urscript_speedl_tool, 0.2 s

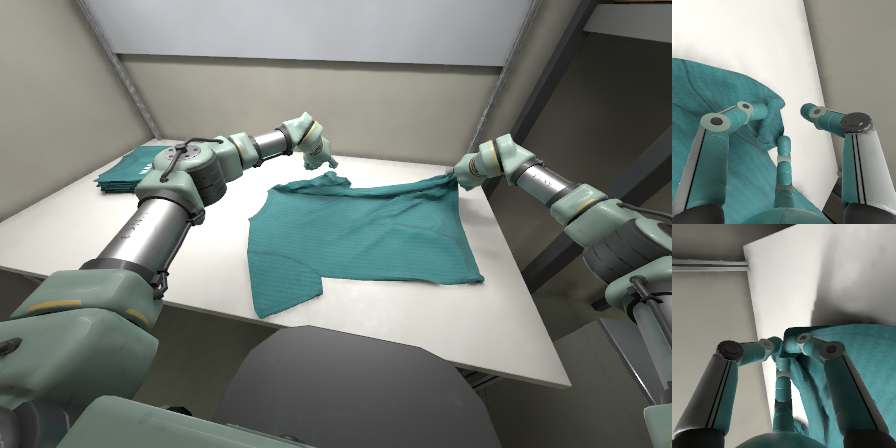R 400 402 629, 16 68 72, -62 63 -46, 1, tips 0 -10 143, 7 3 142, -8 3 142. L -46 396 724, 14 71 70, -3 -70 71, 44, tips 0 30 147, 26 -15 147, -26 -15 146. Base. Camera 499, 0 70 71, 100 0 0

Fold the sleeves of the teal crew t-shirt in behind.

speedl(in_tool([0.000, 0.000, 0.000, 0.00, 0.00, 0.00]), a=5) # right
rq_move(215) # right
set_thumb([0.000, 0.000, 0.000]) # right
set_index([0.000, 0.000, 0.000]) # right
set_middle([0.000, 0.000, 0.000]) # right
speedl(in_tool([0.003, -0.002, 0.027, -0.02, -0.04, 0.08]), a=5) # left
rq_move(176) # left
set_thumb([0.000, 0.000, 0.000]) # left
set_index([0.000, 0.000, 0.000]) # left
set_middle([0.000, 0.000, 0.000]) # left
set_base([0.000, 0.000, 0.00])
